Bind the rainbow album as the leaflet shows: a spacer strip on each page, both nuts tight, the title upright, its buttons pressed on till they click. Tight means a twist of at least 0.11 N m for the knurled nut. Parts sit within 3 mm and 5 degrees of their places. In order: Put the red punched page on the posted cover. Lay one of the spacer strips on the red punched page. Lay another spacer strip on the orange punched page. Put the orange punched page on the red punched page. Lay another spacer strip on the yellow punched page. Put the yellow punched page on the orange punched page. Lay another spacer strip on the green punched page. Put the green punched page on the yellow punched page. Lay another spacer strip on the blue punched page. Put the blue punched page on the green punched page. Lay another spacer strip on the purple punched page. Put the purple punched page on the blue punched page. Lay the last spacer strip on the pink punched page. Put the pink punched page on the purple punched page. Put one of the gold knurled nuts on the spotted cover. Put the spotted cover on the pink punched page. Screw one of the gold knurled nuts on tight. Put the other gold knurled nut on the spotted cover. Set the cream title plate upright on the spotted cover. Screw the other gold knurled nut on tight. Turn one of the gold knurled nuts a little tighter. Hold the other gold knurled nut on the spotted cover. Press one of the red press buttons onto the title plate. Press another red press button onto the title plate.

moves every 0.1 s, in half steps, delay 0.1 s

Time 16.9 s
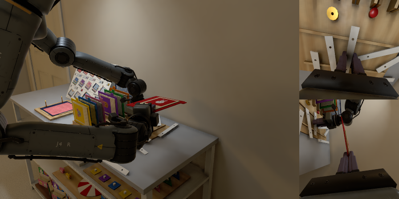C520 R500577448527506596496400507005e420550348 L485636514500600499571501570019e414533496

Le531468505
Le530470499
L500490500e512482505
L500476500e491496517
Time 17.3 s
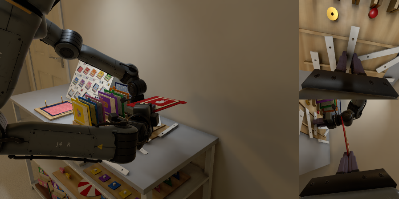C520 R500577448527506596496400507005e421550348 L485635514499600499571501570019e419528497

L498466500500498500500e478504526
L498462500
L498456498500494500500
L496450496500490498500
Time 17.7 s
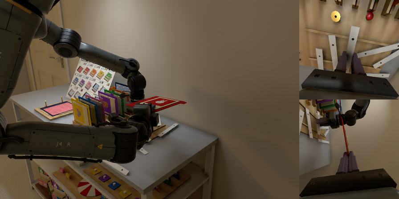C520 R500577448527506596496400507005e421550348 L484628514500600499570501571019e414529503

L492450497500484498500
L486450497500478498500
L484448495500474498500e475506518
L482448498500472498500e479502518
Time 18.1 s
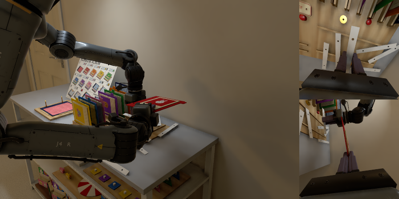C520 R500577448527506596496400507005e421550348 L482616513502600499559499580019e407531508

L484448499502470498500e484486529
L484448495502468498500e491456555
L482450496500468498500e494438565
L478454498500468498500e491438557
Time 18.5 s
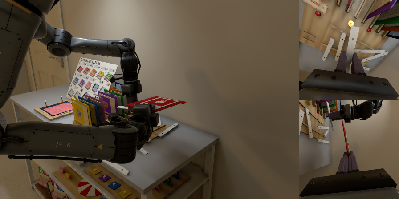C520 R500577448527506596496400507005e421550348 L478604512505600502539496592019e403524518

L476458498500468498500e488448547
L474466498498468498500e485458539
L470474501498468498500e481468532
L468480501498468498500e478476526
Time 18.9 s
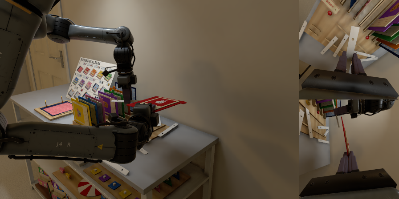C520 R500577448527506596496400507005e421550348 L472596512506600503515496599019e399514527

L466486501500470498500e476480524
L466490503500470498500e474480522
L466492503498468498500e472480522
L464494503498468498500e472480522
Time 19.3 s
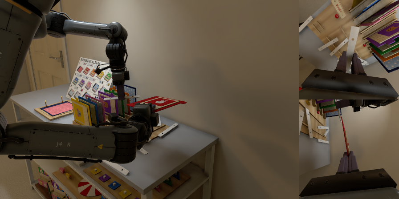C520 R500577448527506596496400507005e421550348 L465593512507600505494496600019e395511531

L462496503498468498500e472480521
L464494503498468498500e471478519
L466494501498470496500e473478518
L468494501500470496500e475478518
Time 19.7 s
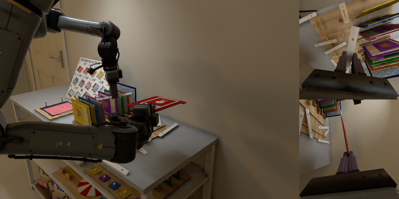C520 R500577448527506596496400507005e421550348 L456591512508600505466498594019e387505537

L464494501500468498500e475476516
L462494501498468498500e475474514
L464496503498472498500e475474514
L468496503498474498500e479476514
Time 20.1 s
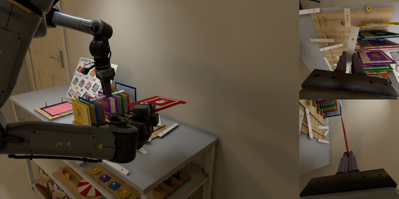C520 R500577448527506596496400507005e421549348 L448590512509599506444500583019e382499540

L474494502498476498500e481484510
L480496502500482498500e482494506
L484498501500488500500
L490498499500492500500
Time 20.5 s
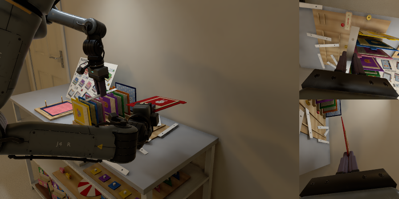C520 R500577448527506596496400507005e420550348 L442589512509599507432501573019e378497542

L496498498
hold
hold
B500501500
B500505500
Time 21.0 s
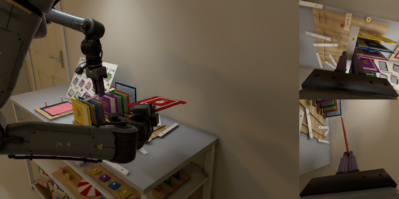C520 R500577448527506596496400507005e420550348 L441589512509599507430501571019e377497542

B500512500
B500520500
B500527500
B500534500
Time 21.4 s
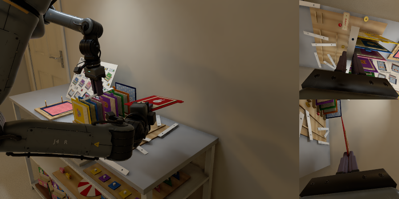C520 R496577452527506596495400507005e415550353 L437589517509599507430501571019e372497548

B500540499
B500546499
B500551500
B500556500
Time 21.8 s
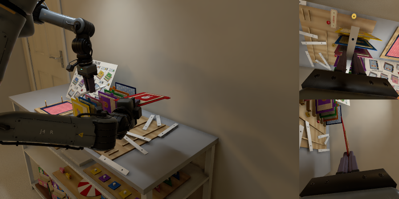C520 R482577465527506596496400507005e400550368 L424589530509599507430501571019e357497562

B500560500
B500563499
B500566499
B500568500
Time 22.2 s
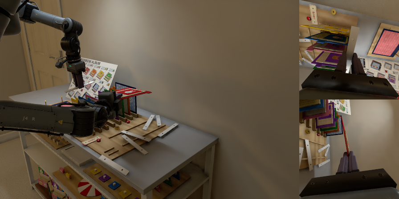C520 R463577484527506596496400507005e380550387 L404589549509599507430501572019e338497582

B500569500
B499570499
B499569499
B500567500
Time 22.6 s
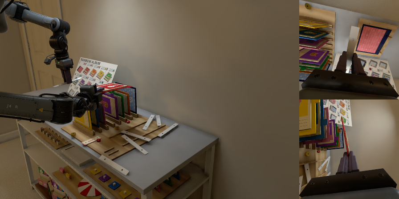C520 R443577504527506596496400507005e363550404 L385589568509599507430501572019e321497598

B500565500
B500562499
B500558499
B500554500
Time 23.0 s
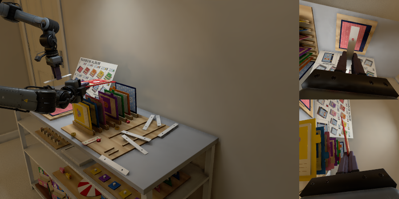C520 R420577527528506596496400507005e338550429 L361589591509599507430501572019e296497624

B499549500
B499544500
B500538500
B500531500
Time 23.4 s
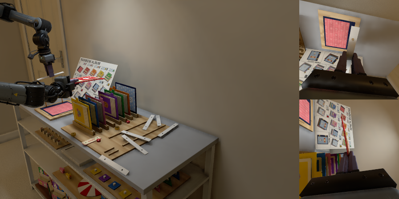C520 R406577540528506596496400507005e326550440 L348589605509599507430501572019e284497635

B500524500
B500516500
B500509500
hold
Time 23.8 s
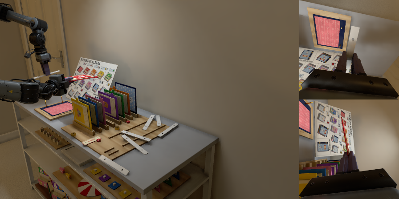C520 R398577548528506596496400507005e318550449 L339589613509599507430501572019e276497643

hold
R485510509 L502510500
R468522521 L500520500498500502500
R454532528500500498500 L496526502
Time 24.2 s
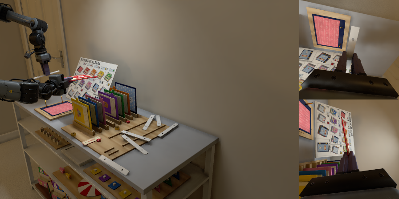C520 R396579550528506596496400507005e316549450 L340591613509599507430501572019e276498643

R452538528498500498500 L498530502498500502500
R448540531 L500534502496500502500
R445542533498498498500 L498536502496500502500
R445544533 L498536502496500502500
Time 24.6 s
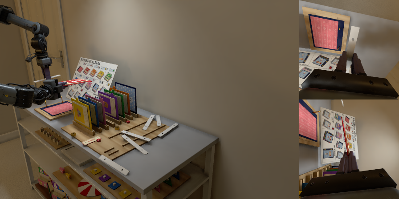C520 R384587556527506596494400508005e311549453 L339598614507600505430501572019e276502642

R447546533498500498500 L498538502496500502500
R453546532 L498538502498500504500
R461548531498500498500e512508505 L500536502498500504500
R466548527e520510502 L502534500496498502500
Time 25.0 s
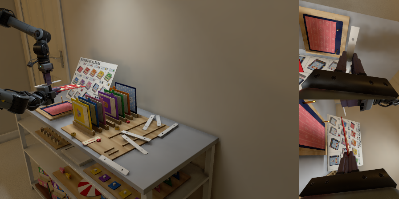C520 R373597564528507596493401509005e311549457 L339606614504600502430501572019e278506640

R468550521 L502532500
R470548521498500500500 L498526500498500502500
R475544518 L500518500
R483536515 L502510500
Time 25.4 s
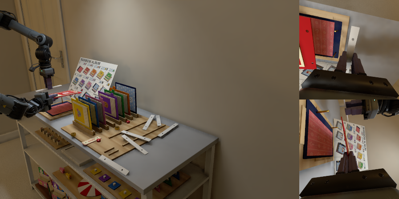C520 R366608569528508596492401510005e314551460 L339613614502600500430501571019e279509638

R485528513 L500506500
R489518509 L498504500
R492512505
hold
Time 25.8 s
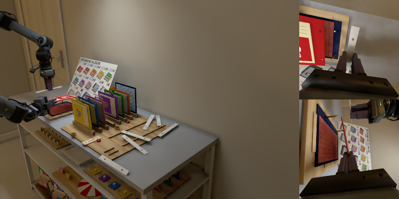C520 R363614571527508596492401510005e316553462 L339614614502600500430501571019e279509638

hold
hold
hold
R494502504500500498500
R489504509502498498500
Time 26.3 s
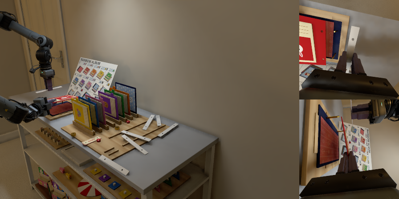C520 R362614572527508596492401511005e316553463 L339614614502600500430501571019e279509638

R485504511504498498500
R483504512504500498500
R481506514504500498500
R483506513
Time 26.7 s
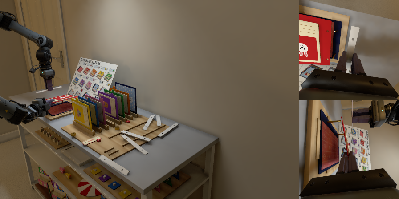C520 R359616574527505596490401508005e318554465 L339614614502600500430501571019e279509638

R489504511
R491504507
R494504504
R496502502
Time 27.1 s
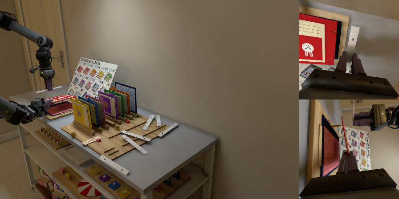C520 R357617576527505596490401508005e318554467 L339614614502600500430501571019e279509638

R498500502502498498500
hold
R502498500500500500500
hold
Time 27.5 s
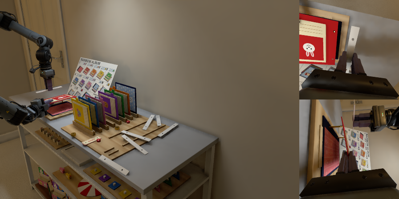C520 R356616576526504596489401507005e319554467 L339614614502600500430501571019e279509638

R500500500
hold
R502502500
R500504500
R500506500
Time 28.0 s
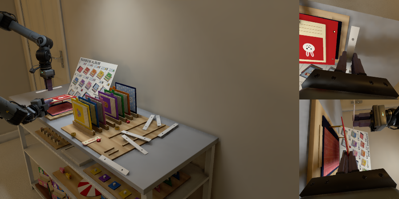C520 R357617576526504596489401507005e319554467 L339614614502600500430501571019e279509638

R500506500
R500508500
R500508500
R500508500
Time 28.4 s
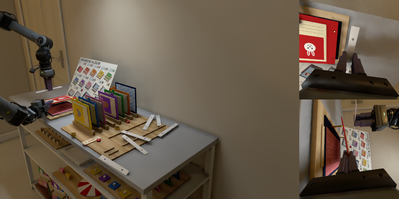C520 R357618576526504596489401507005e320555467 L339614614502600500430501571019e279509638

R500508500
R500508500
R500510500
R500510500498500498500
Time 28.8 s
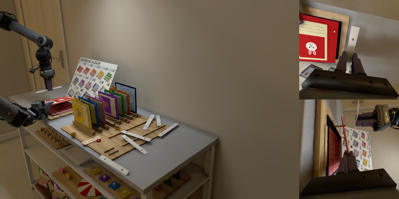C520 R357620576526504596489401507005e322556468 L339614614502600500430501571019e279509638

R500510500496500496500
R498512500496502496500
R498512500496502494500
R500512502496500494500
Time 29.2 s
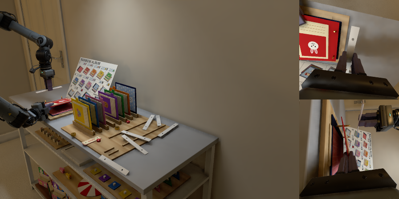C520 R356623576527506596487401510005e322556469 L339614614502600500430501571019e279509638

R500512500496500496500
R500508500
R500506500498500498500
R500504500
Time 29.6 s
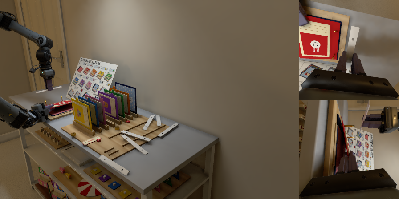C520 R356625577527508596484402512005e323556470 L339614614502600500430501571019e279509638

hold
R500500500
hold
R500500500502500500514
R500500500500500500508
hold
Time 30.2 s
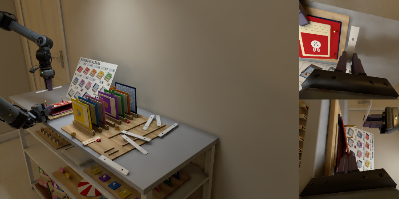C520 R356626577527508596484402513005e323556470 L339614614502600500430501571019e279509638

hold
hold
hold
hold
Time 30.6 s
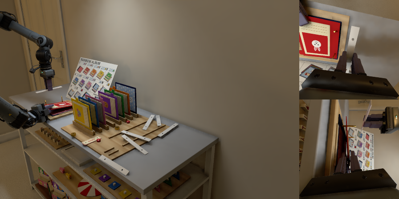C520 R356626577527509596484402513013e323556470 L339614614502600500430501571019e279509638

R498500498
R496500494
R491500489
R489500487
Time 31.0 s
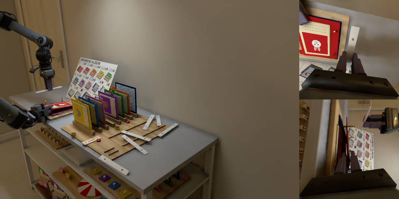C520 R355626575527508596484402513013e323556469 L339614614502600500430501571019e279509638

R487502485
R487502483
R487500483 L505504494
R487500483 L511510485498500500500
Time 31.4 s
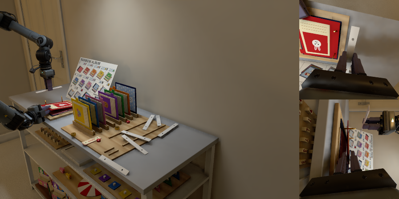C520 R352626572527508596484402513013e321555466 L339614613502600500430501571019e280510638

R488500483 L518514478e525506490
R488500483502500500504 L522514474
R488500483 L524514472
R486502481 L522518470498498500500
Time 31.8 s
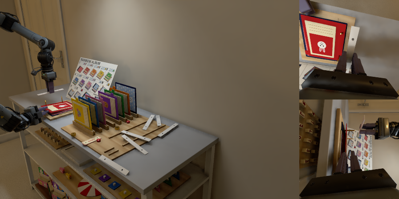C520 R350626568527508596484402512013e320554464 L344617608502600499430502571019e285512635

R489500485 L520518474
R493500491 L516516481
R498500496 L513514487
L509512491
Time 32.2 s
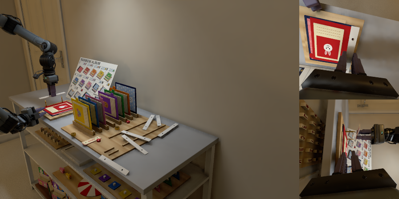C520 R348626566527508596484402512017e319554462 L347621603502600499429502571019e290515632

L506508496
R500498500500500500503 L502504498
hold
R500500500 L500502500
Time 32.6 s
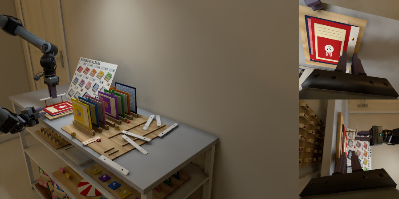C520 R348626566527508596484402512017e319553462 L348622603502600499429502571019e291516631

hold
R500500500500500500503
R500500500500500500503
R500500500500500500503
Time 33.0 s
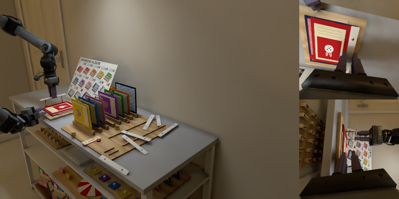C520 R348626566527508596484402512020e319553462 L348623603502600499429502571019e291516631

R500500500500500500495
hold
hold
hold
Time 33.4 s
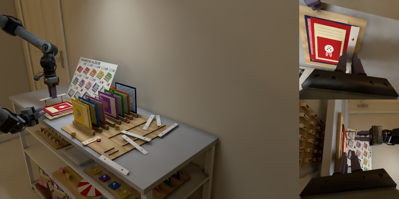C520 R348626566527508596484402512015e319553462 L348623603502600499429502571019e291516631

hold
L500502500
L500504500
L500506500
L500508500502502500500
L500508500
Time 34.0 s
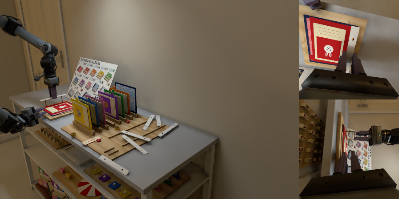C520 R348626566527508596484402512015e319553462 L348624603502600499430502571019e291517630

L500508500500500500500
L500508500
L500508500
L500508500
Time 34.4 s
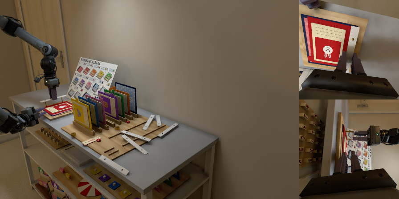C520 R348626566527508596484402512015e319553462 L348626603502600499430502571019e291518630

L502508500
L500510500
L500510502
L500510502
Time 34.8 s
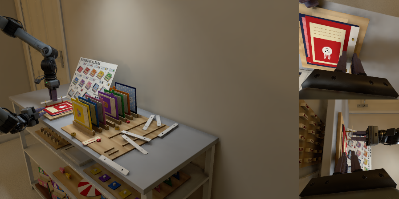C520 R348626565527508596484402512015e319553462 L348628603502600499430502571019e291519629

L500512500
L500512500
L500512500
L500510500
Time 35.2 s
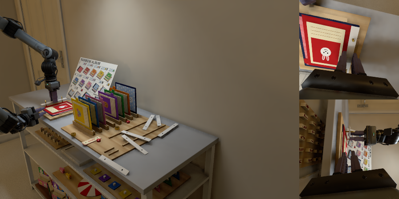C520 R348626566527508596484402512015e319553462 L348631603502600499430502571019e292520628

L500510498
L500510500
L500510500e506500499
L502510500
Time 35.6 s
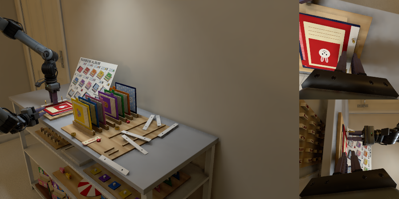C520 R348626566527508596484402512015e319554462 L348633603502600499430502571019e292521627

L502506500
L498504500
hold
hold
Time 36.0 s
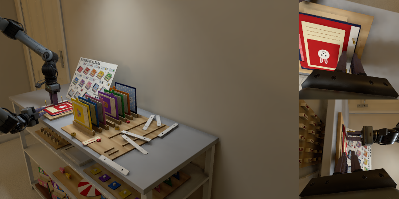C520 R348626565527508596484402512015e318554462 L348634603502600499430502571019e293521627

hold
R508484495497496492500 L500500500500500500515
R513466491495490486504 L500498500500500500509
R517456485494488482500 L500488500
R519450482496486478500 L500474500
